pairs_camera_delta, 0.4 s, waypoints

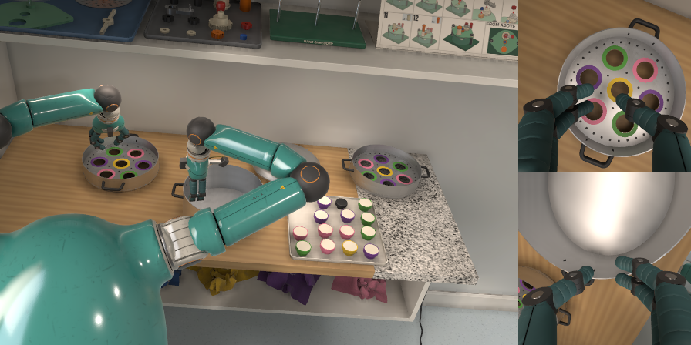R -183 48 1499, -17 64 75, 24 76 -60, 25, tips 0 -22 145, 12 21 146, -12 21 146. L -459 -92 1636, -23 46 86, 94 -13 32, 26, tips 0 22 145, 12 -21 146, -12 -21 146. Base. Camera 1097, 10 -79 -61

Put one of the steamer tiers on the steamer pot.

R: position x=+1 y=+0 z=+0 rotation rx=+0.0 ry=+0.0 rz=+0.1 grip=+1 thumb thumb_x=+0 thumb_y=+0 thumb_z=+0 index index_x=+0 index_y=+0 index_z=+0 middle middle_x=+0 middle_y=+0 middle_z=+0 | L: position x=+1 y=+0 z=+0 rotation rx=+0.0 ry=-0.1 rz=+0.1 thumb thumb_x=+0 thumb_y=+0 thumb_z=+1 index index_x=+0 index_y=+0 index_z=+0 middle middle_x=+0 middle_y=+0 middle_z=+0 | base forward=-4 left=+40 turn_left=+2.6
